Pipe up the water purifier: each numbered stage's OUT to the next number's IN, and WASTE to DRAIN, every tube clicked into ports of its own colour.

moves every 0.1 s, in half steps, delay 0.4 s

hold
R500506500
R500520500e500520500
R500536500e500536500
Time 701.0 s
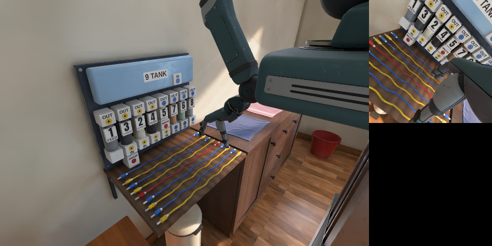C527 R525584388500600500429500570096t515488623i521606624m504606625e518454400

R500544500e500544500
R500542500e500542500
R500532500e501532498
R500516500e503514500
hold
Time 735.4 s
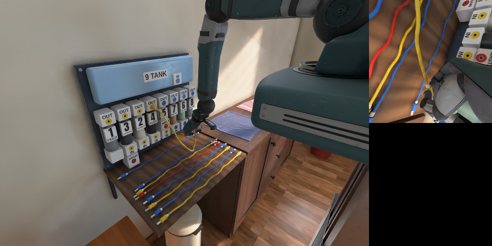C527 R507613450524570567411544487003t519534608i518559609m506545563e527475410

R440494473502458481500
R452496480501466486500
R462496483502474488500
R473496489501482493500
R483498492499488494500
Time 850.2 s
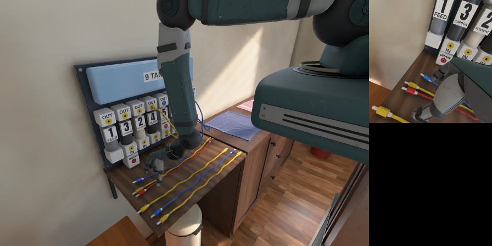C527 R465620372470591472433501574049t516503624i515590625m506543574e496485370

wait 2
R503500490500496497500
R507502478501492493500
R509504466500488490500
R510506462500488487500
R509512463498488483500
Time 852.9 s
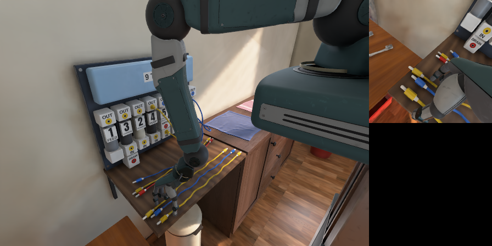C527 R480628350497594467420517557048t516503624i515590625m506543574e493487357

R482500529502506507500t500510497i501489499
R483504528502506507500t501511499i501495500
R483506528502506507500t501506500
R482506529502506507500t500503498i501493497m500500499
R482508529502506507500t500497500i500497500m500500501
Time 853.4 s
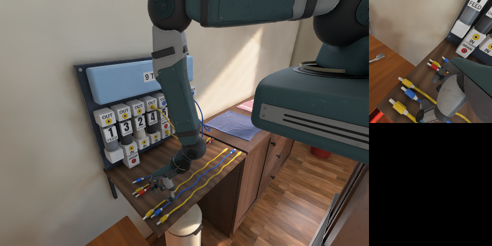C527 R476624357490594469422512562023t516519607i517571608m506543574e494484362

R483510528502506507500t500501500
R483510528501506506500t500502500i500497500m500500501
R483510528502506507500t501514495i502487494m500500498
R484510526502504507500t501504499i501497499m500500499
R486510524502504504500t500498501i499505502m500501500
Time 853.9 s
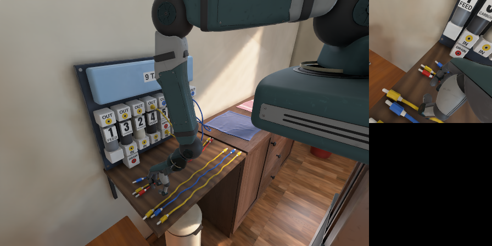C527 R470625364482594471425506566013t517526606i518564607m506543574e495488366

R488508521502504504500
R492506517502504504500
R493504512
hold
hold
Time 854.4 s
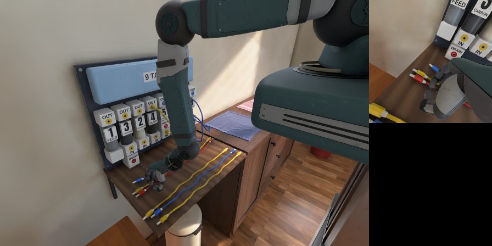C527 R466628371477593473428502569007t518531605i518562607m507544574e496492370

hold
R487500494499500502500
R474502487498498503500
R467506484498498503500
R470512484498498503500
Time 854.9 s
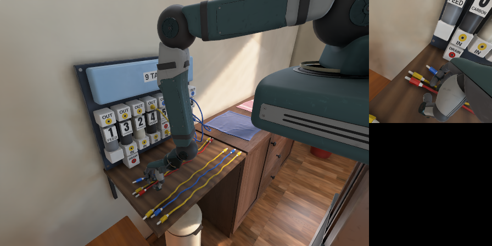C527 R465629373475593474429500570011t517529606i517565608m507544574e496493370

R480518489499498502500
R492520494
R501512493
R507504491500498500500
R512504489
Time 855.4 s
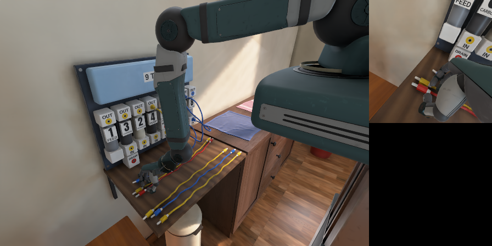C527 R458631370473592472428500569011t517529606i517565608m507544574e495496367

R514504488500498500500i500501501
R516504487
R516506487
R514510486498498499500i499502502
R513514487
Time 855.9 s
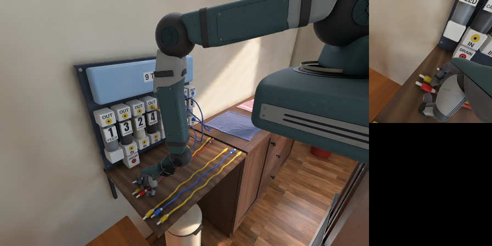C527 R459632368473592472427500568010t517529606i518564607m507544574e495497366

R510518490i499503503
R508522493
R505522494i498504505
Ri498506507
Ri497507508
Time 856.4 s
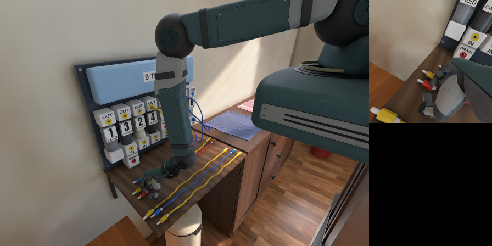C527 R462633365473592472426499567010t517529606i518564605m507544574e495498365

Ri497508508
R502516494i497510509
R506502499498500496500i497511509
R507486508498502496500i497511509
R510480526499506494500i497510506
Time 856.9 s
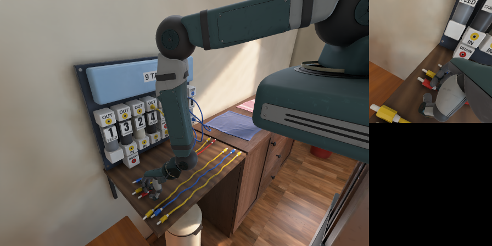C527 R462633365472592472426498567009t517529606i519561604m507544574e495499365

R516478541501508496500
R517484539501508498500i501496496
R513492528501506498500i501492495
R506498515i501493495
hold
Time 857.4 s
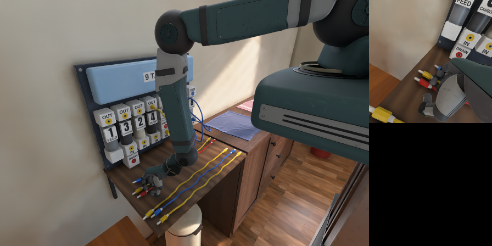C527 R464630370474593473428500569015t517529606i516573613m507544574e496494369

Ri500499499
hold
R499498502t499493500i499507500
R498490499499500502500t498483506i498518508
R497482495t499481514i498524518
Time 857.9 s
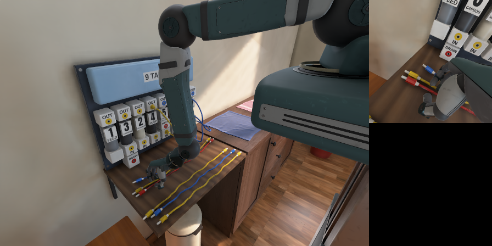C527 R466628375474593475430500572011t517528606i517566608m507544574e497492372

R497480495499502502500t501481516i499518515
R497484495499502502500t500489511
R497486495499502502500t500495505
R497486495499500502500t499499501
R498490496t500499500
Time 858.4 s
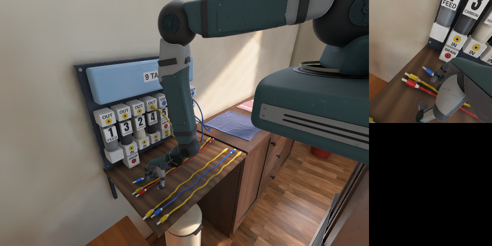C527 R466626374473593474430500572039t516512616i515588623m507544574e497491372

Rt499499500
hold
hold
hold
R500504490497498495500
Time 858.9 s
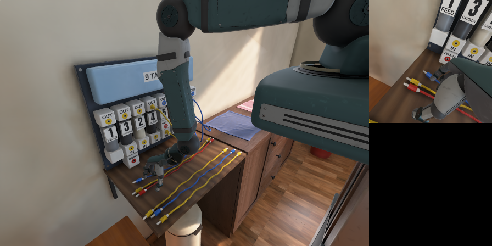C527 R465622373472592473431500572050t515503624i515591625m507544574e496487371

R499510479496496489500
R496516476495494483500
R496524479493494479500
R497524488495496481500
R501522493494498485500
R507512488496498492500
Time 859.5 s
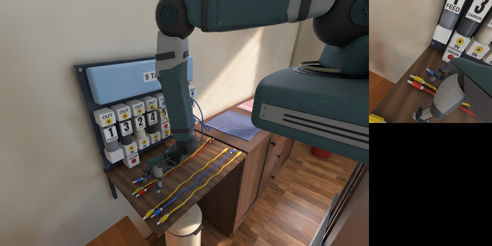C527 R465624370477593471430505571050t515503624i515591625m507544574e496487369

R515504481500496497500
R517500478500496500500
R519500477500496500500
R519500477500496500500
R519500477500496500500
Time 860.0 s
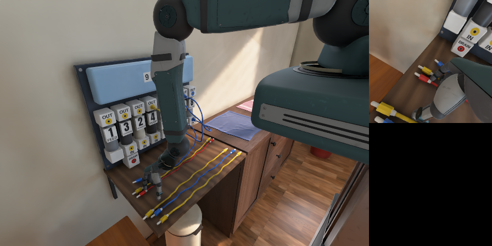C527 R466629366490594467429517568050t515503624i515591625m507544574e495488366

R512500484
hold
hold
hold
R500482503502498501500t501505496i500492490
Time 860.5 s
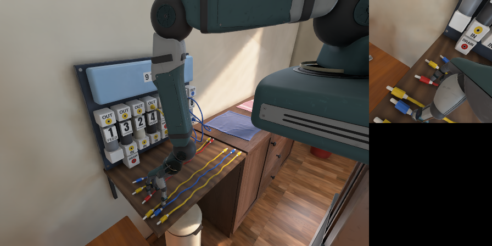C527 R471629360491594466426517565050t515503624i515591625m507544574e494488363

R501466508506494502500t502511489i501488483
R504478521512490507500t501512483i501489484
R505500529517486511500t500509486i501491491
R504514527517488511500t500509492i501490498
R502518520512490507500t500509497i501489499
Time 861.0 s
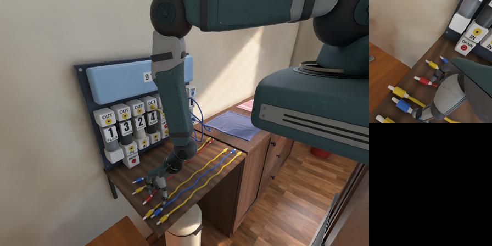C527 R471625361491594468425515564039t516509621i516581617m507544574e494484363

R501516511509494505500t501511499i501495500
R501512508505496504500t500505500i500499500
R501506506503498502500t500503498i501493497m500500499
R500502503t500496500i500497500m500499500
Rt500501500
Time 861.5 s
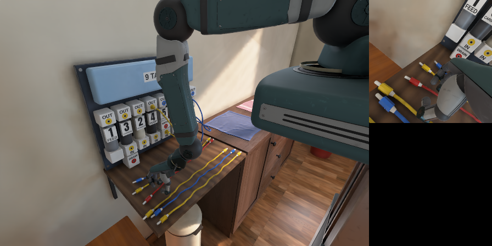C527 R472628367487597479418501558016t517524607i517567608m507544574e495490367

Rt500504499i500497499
R498500499t501503500i500501500
R483502492499498502500t501506498i501494498m500500499
R468506482497498500500t500500501i499502501m500501500
R462516477496496502500t500499501
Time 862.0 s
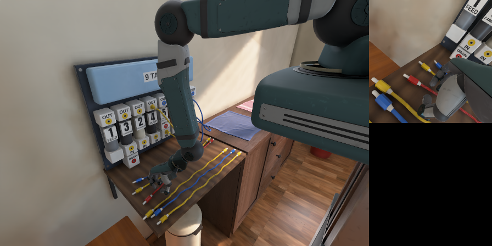C527 R472629368486597480418500557011t517528606i518564607m507543574e495491368

R463526479i499504501
R477528487
R489522494499500502500
R497512498
hold
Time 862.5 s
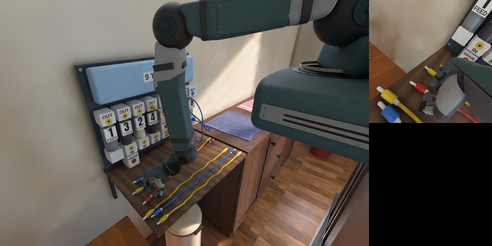C527 R464632363485596478417500555010t517529606i518564607m507544574e494494363

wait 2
Rt500505500i500495500
hold
Ri501495500
Rt500502500i501495500
Rt500497500i500499500
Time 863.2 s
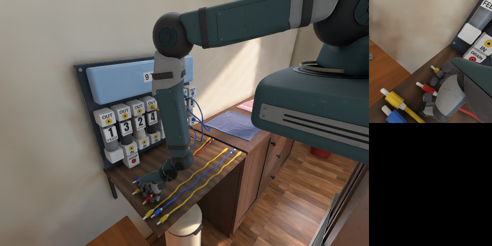C527 R463635363485596477417500555010t518529606i518565607m507544574e494497362

Rt500499499i500498499m500500499
Rt500503498i500497498m500500497
Rt501504497i501496497
Rm500500497
Rt501505498i501495498m500500497
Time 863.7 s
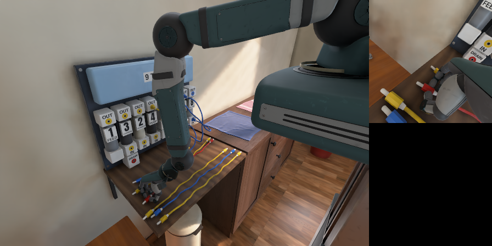C527 R463635363485596477417500555005t517532607i518559608m507544574e494497362

R500500500498504503500t500504499m500500497
R500502500493510509500m500500497
R502502501486520517500i501494498m500500497
R502502501479528527500
R503502500474534533500t500504498m500500497
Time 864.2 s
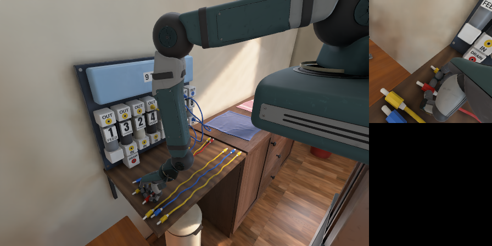C527 R463635363484596477417500555003t518534605i519558607m507544569e494498362

R503502500470534538500
R503504500469532539500
R503504500467528538500m500501498
R502504501469524536500
R502502501471520530500
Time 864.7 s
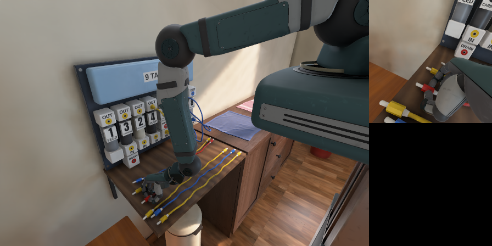C527 R462635362459585468432495573002t518534606i519558608m507544565e496507363

R502502501478514521500
R500502500488506511500t501506498i501493497
hold
hold
hold
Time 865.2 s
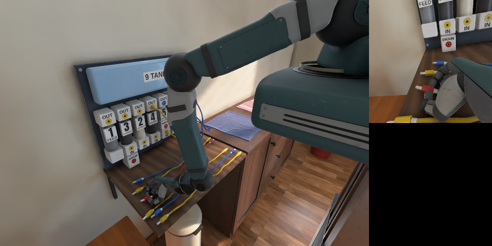C527 R461634362428558461452499588003t518534606i519558608m507545563e500520362

R500502500500500500500t501509496i502491495m500500501
R500500500t502518490i504483489m500499502
R500488500t504527481i506475480
R499476502496502499500t504529479i506473478m500500501
R497462508487508497500
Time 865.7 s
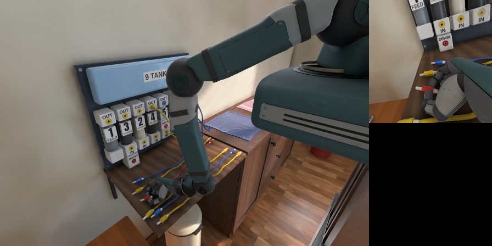C527 R461634362426554461453500588003t518534606i519558608m507545563e500521362

R494452513478514495500t504529478i507473477m500501499
R492456519468520492500
R488466524459526490500
R485472532456532488500
R482476542457534486500
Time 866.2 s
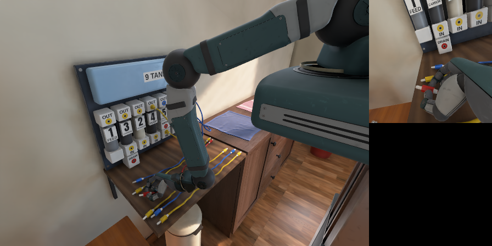C527 R461627363425552460458509590002t518535607i518559609m507545564e497512363

R478484554460536486500
R474490561461538484500
R472500564463540486500
R472510564464540487500
R473520566466540488500
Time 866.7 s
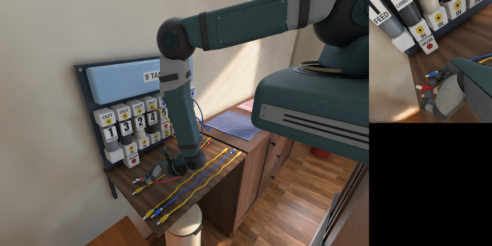C527 R456619373419545463487547587002t518535607i518559609m507545563e496497369

R475524567467540487500
R481526559470538486500
R484524549474534487500
R489520537480526489500
R490514528485520490500
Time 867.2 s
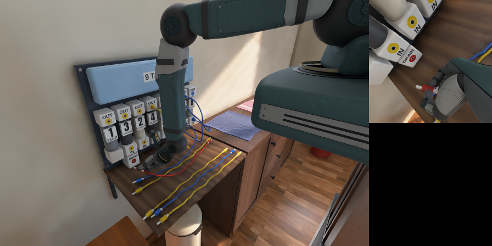C527 R449622388414545478519571568002t518535607i518559609m507545563e498492374

R494510521489514494500
R496506515494510495500
R498504509497506498500
hold
hold
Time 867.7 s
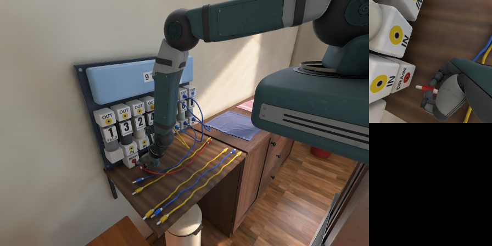C527 R445628399414551491542579544002t518535607i518559609m507545563e499494378

hold
R498498503498506506500
R495498506498514512500
R494498508498516516500
R492498507498514516500
R492498507498510509500
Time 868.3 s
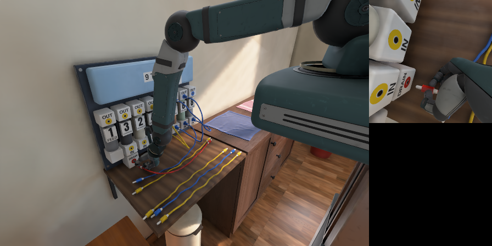C527 R444628400414551493544580542002t518535607i518559609m507545563e500495378

R492500507
R492502507
R494500508
R493500505
R493500505
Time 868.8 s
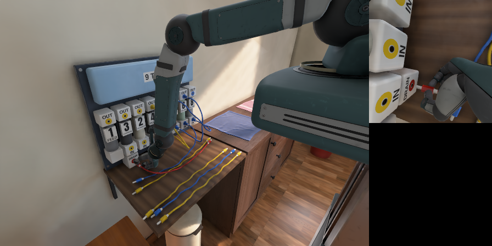C527 R442627403409542502540585535002t518535607i518559609m507545563e500497378

R495500503
R495500503
hold
R497500500500502503500
hold
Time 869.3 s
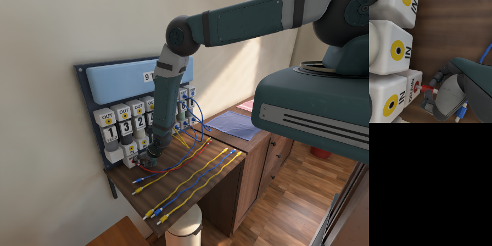C527 R441627405409542502540585535002t518535607i518559609m507545563e500498379

R497500500500500500500
hold
hold
R495498503499502502500
R489498507
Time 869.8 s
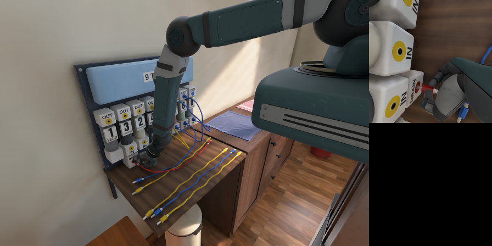C527 R440627405409541503540585535002t518535607i518559609m507545563e500498379

R487496510499502502500
R484494513
R483492512
R482490513500502503500
R479490517t505528478i508470475m500500499
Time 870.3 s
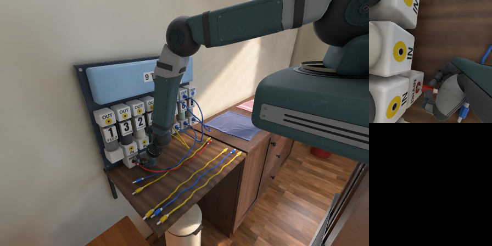C527 R440627405409542503540585534002t518535607i518559609m507545563e500498379

R478490518
hold
R483490512
hold
hold
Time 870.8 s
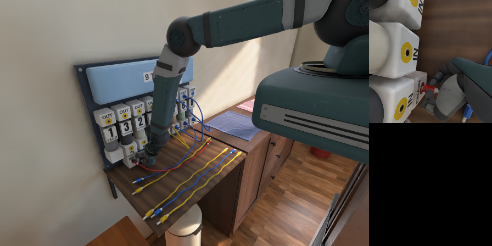C527 R438627407409542504541585533001t516537605i518561609m507545563e500498379

R493494505t503515491i504481490
R500498500t500499500i500499500
R501498498t500498500i500502500
Rt500496501i499505500
Rt500493501i499506499m500499503
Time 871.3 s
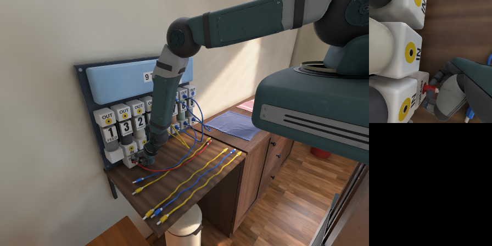C527 R438627407409541504540585533001t516537606i518561610m507545562e500498379

R503498500t501493501i499505498m500499506
R522486507500502500500t502496500i500503498
R545470508501504498500i500502498m500500506
R565452485504496498500i500499499m499500506
R577444454508486496500i500498500
